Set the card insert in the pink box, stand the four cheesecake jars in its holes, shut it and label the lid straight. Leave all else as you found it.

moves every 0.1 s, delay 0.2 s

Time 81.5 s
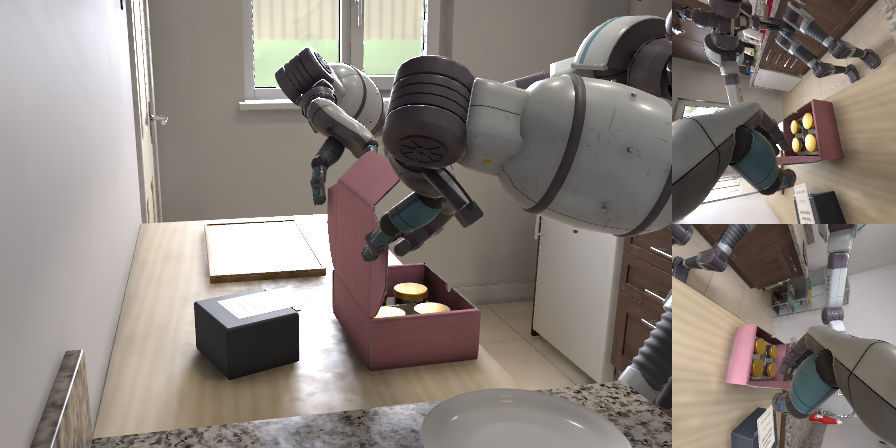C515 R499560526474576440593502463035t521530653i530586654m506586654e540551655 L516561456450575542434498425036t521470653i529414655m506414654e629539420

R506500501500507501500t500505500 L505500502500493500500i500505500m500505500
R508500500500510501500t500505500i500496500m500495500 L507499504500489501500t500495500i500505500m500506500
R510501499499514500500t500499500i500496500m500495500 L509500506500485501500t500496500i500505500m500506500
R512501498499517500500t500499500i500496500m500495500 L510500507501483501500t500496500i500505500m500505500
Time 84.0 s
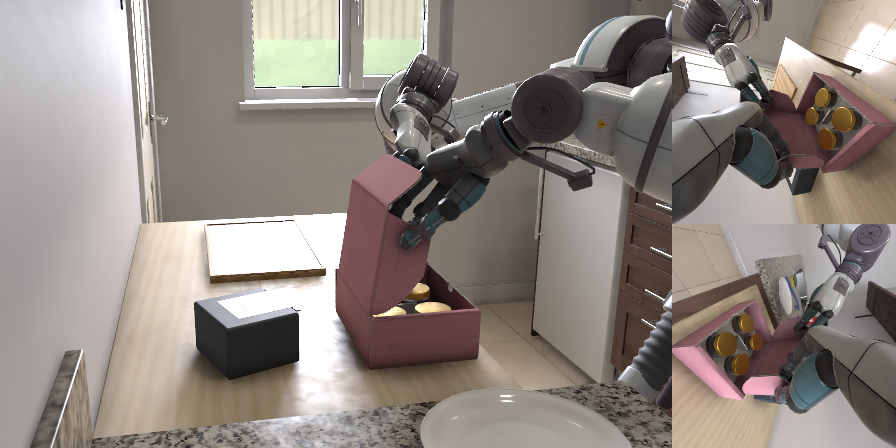C515 R512561517434574485521499402002t522542652i529561652m506569652e542554657 L523561470436575482527500404002t521457652i529439653m506429653e662538407

R495501501501500499500t500500499i500501500 L497501496t500501500m500498500
R494501503t500500499i500502500m500503500 L496501495i500499500m500497500
R493500504t501500500 L495501494t501500499i500499500
R492500504501500500500t501499500i500503500m500503500 L495500494t501501499i500497500m500497500
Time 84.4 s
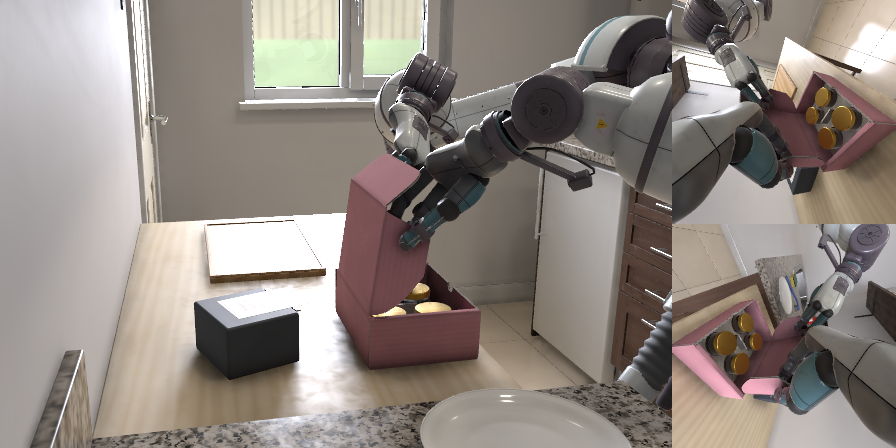C515 R512561517435574486521499402004t522540652i529561652m506569652e542554657 L523561469436575482527500404005t521459653i529438653m506430653e662538407

R498496508t500495501i501508501m500507501 L502496492t501505499i500492500m500494500
R507491514t500490501i501516502m500510501 L512492490t501510500i500485501m500490501
R514486519t500485501i500520502m500514502 L520487488t501515500i500484501m500488501
R518484522t500485500i500519501m500514501 L525484489t500517500i500481501m500485501
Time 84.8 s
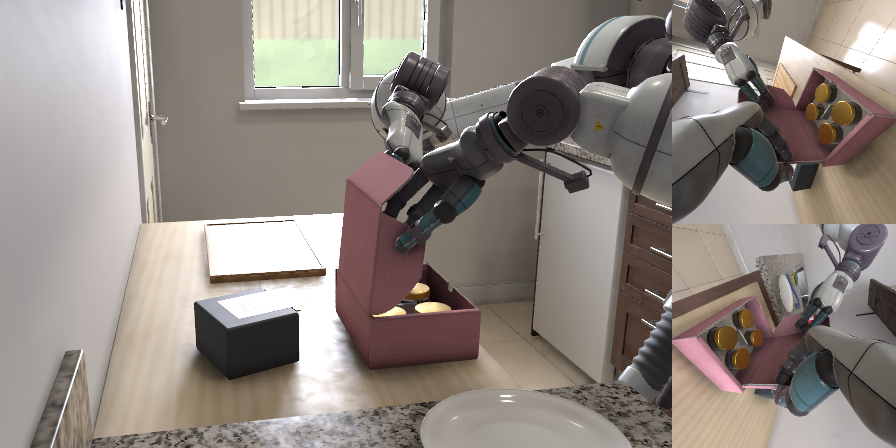C515 R509560519435575486521500402012t522537652i530565652m506573653e542553658 L522561467436575482527500404012t521461652i529435653m506424653e662538407

R516484522499502498500i500514501m500511501 L525483488502498499500t500512501i500484501m500488501
R512485522497504495500t500497500i500508500 L522484486505496498500t500504501i500489501m500494501e526488494
R505487519494507492500t500501500i500504500m500503500 L515486485509494496500t500498500m500499500
R500489516491509489500t500502500 L508488485512492495500t500496500m500501500
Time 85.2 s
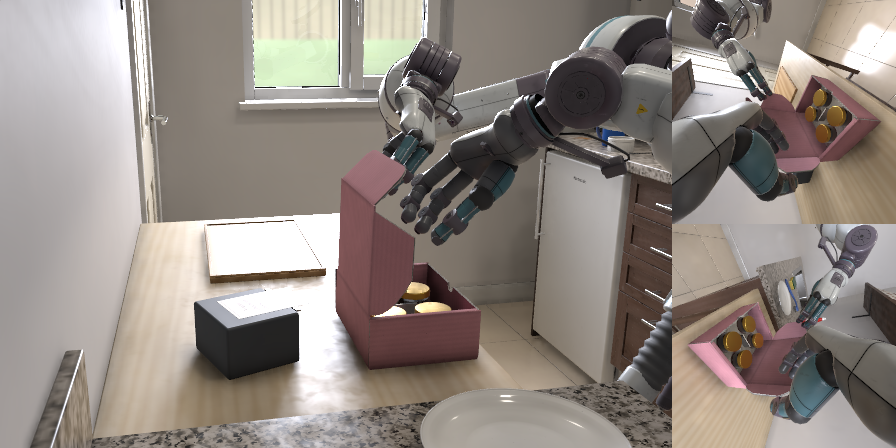C515 R516554528435575486520499402048t522521653i530589655m506590654e544549666 L532555462436575482528501404050t522480653i529412654m506407654e671535405

R496490513490510488500t500502500 L503491487514491494500
R494492512490510488500 L500492488515490494500
R491494508490509488500e507501512 L497494489515490494500
R489496504490510488500 L493496490515490494500
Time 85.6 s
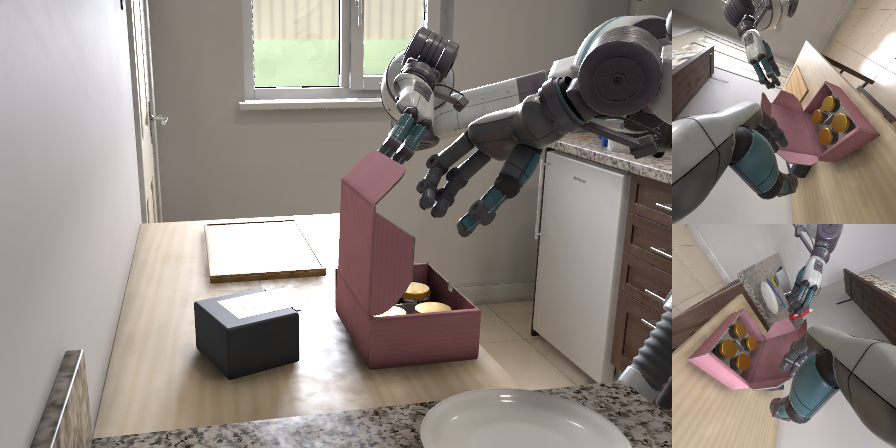C515 R517549535445582484507485401051t522522653i530593654m506593654e548549674 L536550456443581488539514409050t522478653i529407655m506406655e678532403

R485499500490510488500 L488499493515491494500
R483502497490510488500 L483501494515491494500
R481504495489510489500 L480503495514490494500
R481504495489510489500 L480504496514490494500e487502502
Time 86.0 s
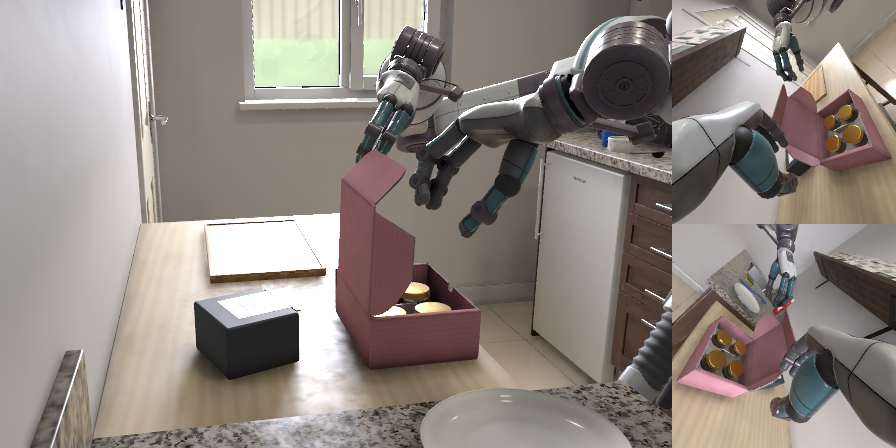C515 R514547537456587479491473404050t522522653i530593655m506593654e550551677 L535548453450587498552527419050t522477653i529407655m506407655e677533404

R481504495490510489500 L481503497514490495500
R482503495490510489500 L481502496514490495500
R482504495490510489500 L482504495515490494500
R481504495489510489500 L481505496515490494500
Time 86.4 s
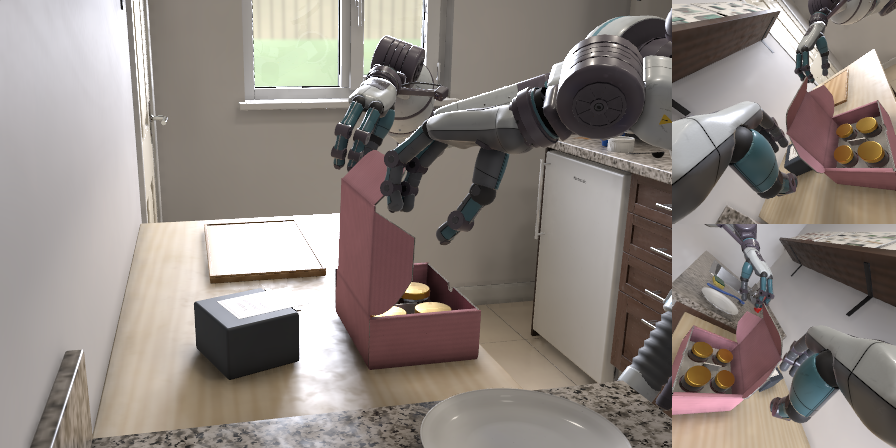C515 R506549535470591470469461413050t522522653i530593655m506593654e551556675 L526549451459590512567539436050t522477653i529407655m506407655e671534405

R484506492489509489500 L482507499514490495500
R487510489490509489500 L483509504513490495500
R493513485492508491500 L487513509512491496500
R498516483493507492500 L490515514510493497500
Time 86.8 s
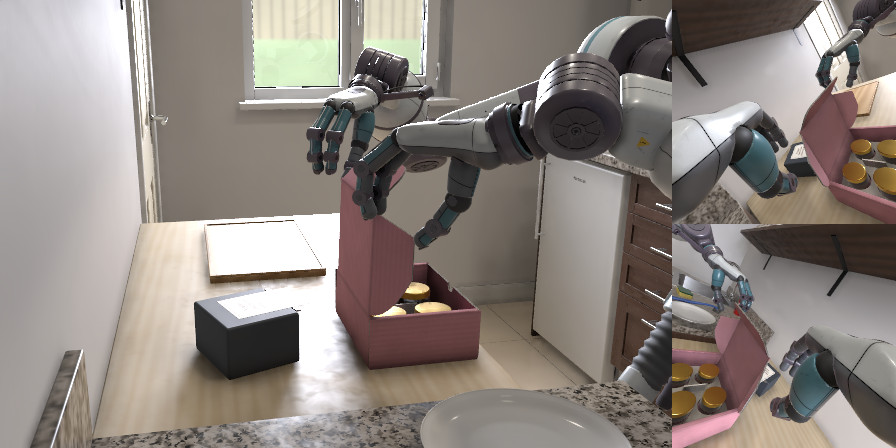C515 R500550532479590461453456424050t522522653i530593655m506593654e552562672 L519551450464590525577544454050t522477653i529407655m506407655e666537406

R501514484495505495500 L493515514507495498500e496505502
R501511489497504497500 L496511511505497499500e498501501
R501506494498503498500 L498506507503498499500
R501504497 L499503504
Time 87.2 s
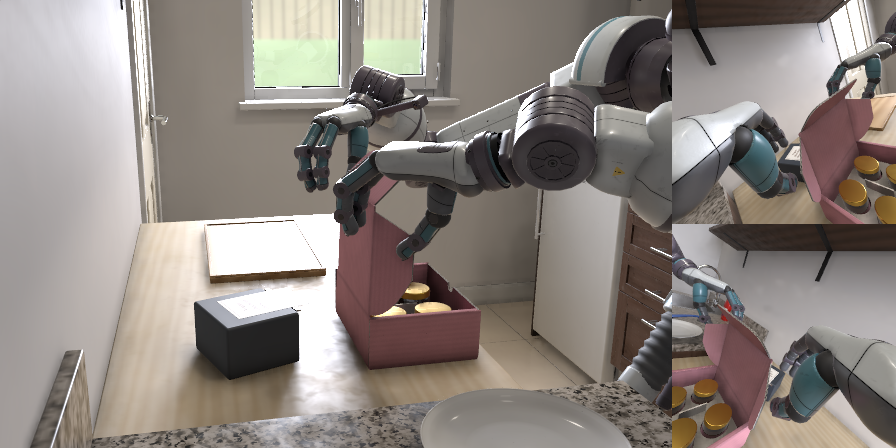C515 R497557525487587453438456435050t522522653i530593655m506593654e553570666 L514557456466587536585545472050t522477653i529407655m506407655e663540407

hold
R500500499
hold
hold
